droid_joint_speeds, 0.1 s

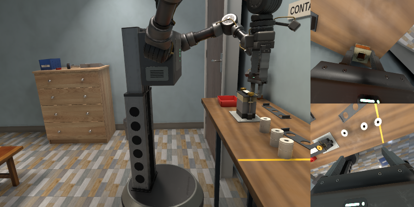R joints -23 136 19 106 -66 37 131, 447 -473 1064, 0 0 -100, 0 -100 0, 110. L joints 112 2 -139 85 -43 26 -158, 579 108 850, 0 0 -100, -46 89 0, 45. Torso joints 661. Base. Camera 277 -1200 1160, -23 94 -27, 97 22 -5

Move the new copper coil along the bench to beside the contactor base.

[0.03, -0.02, -0.01, 0.03, -0.01, -0.01, 0.01, 0.00, 0.26, 0.04, 0.08, 0.12, -0.09, 0.16, 0.03, 0.68, 0.001, 0.000, 0.000, 0.00]
